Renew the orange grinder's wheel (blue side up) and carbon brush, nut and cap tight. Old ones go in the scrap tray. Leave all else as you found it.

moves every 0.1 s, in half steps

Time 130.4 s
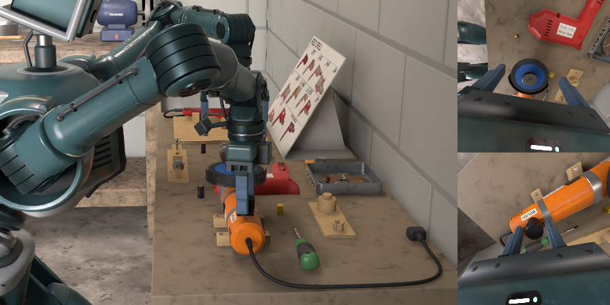C516 R507619578501600500513500599045e483541510 L504601639501600500600499508110e467550705

R500500500497392501500
R500500500500390500500
R500500500500390500500
R500502500498390499500e509522494
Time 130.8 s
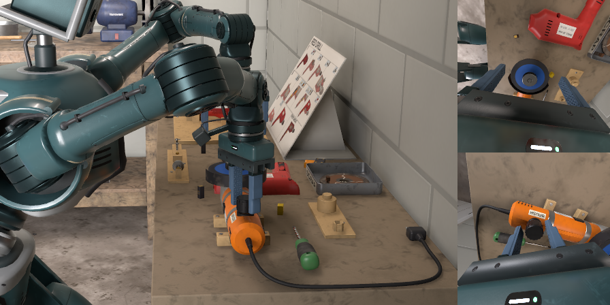C516 R507619578500600500436500577045e486548507 L504601639501600500600499508110e467550705

R500500500498390499500
R499500502497390501500
R500502500497392501500
R500500500500392500500e506518494
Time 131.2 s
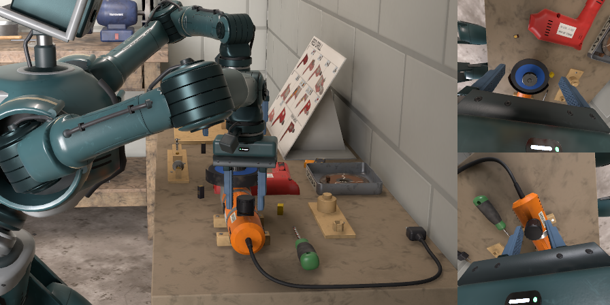C516 R507619578500600499400500504045e488553506 L504601639501600500600499508110e467550705

R500500500500392500500
R500500500497390501500
R500500500497392501500
R500500500498392499500e504516498
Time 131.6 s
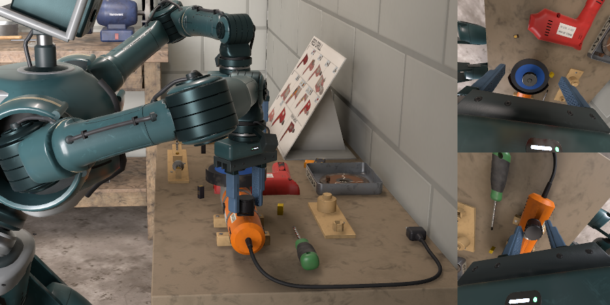C516 R507619578500600500429500429045e490557505 L504601639501600500600499508110e467550705

R500500500498390499500
R500500500497398501460
R500500500499436502460
R500500500500484500460
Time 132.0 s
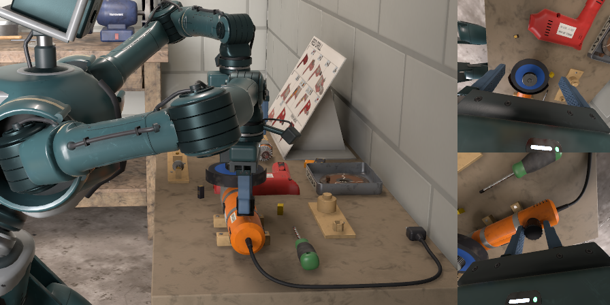C516 R507619578500600500491500400034e490561505 L504601639501600500600499508110e467550705

R500500500500542500466e497488501
R499500497502588501500
R501500498503608499500
R501500498501612498500e492476502
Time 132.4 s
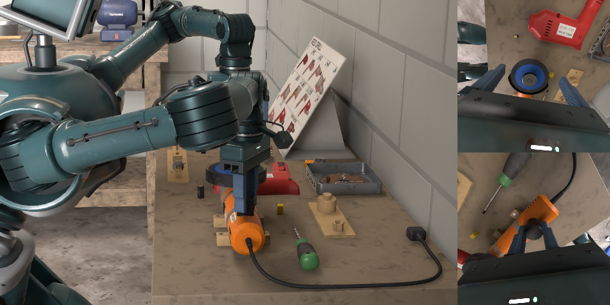C516 R507619579500600500443500418031e490558505 L504601639501600500600499508110e467550705

R501500498503612499500
R501500498503612499500
R499500497503612499500e491476504
R501500498501610498500
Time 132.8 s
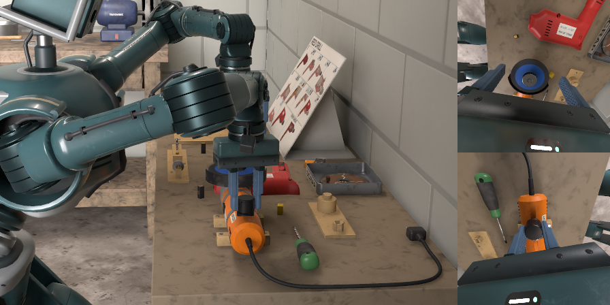C516 R507619579500600500401500488031e488553506 L504601639501600500600499508110e467550705

R499500497501612498500
R501500498501612498500
R499500497501610498500e489472507
R499500497501610498500
